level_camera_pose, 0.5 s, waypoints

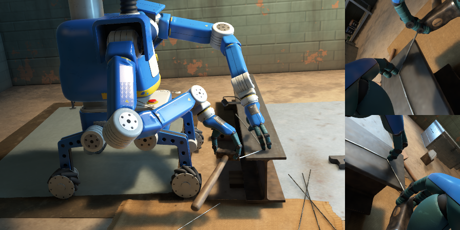R 144 574 1194, 1 100 -5, 85 -3 -53, 56, tips 13 12 124, 25 77 125, -1 89 126. L 278 576 1279, 20 98 7, -16 -3 99, 96, tips 16 34 108, 24 -118 114, 6 -124 112. Base. Camera 784, -3 33 94, 100 8 0
R536644548501600495585497447056t500500500i500500500m500500500 L570644570520598507484497599096t500500500i500500500m500500500 B500500500

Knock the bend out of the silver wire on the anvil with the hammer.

R536643548501600494585496447041t505537491i495481496m505484497 L568643573520598508484495599096t499502498i497489493m498494496
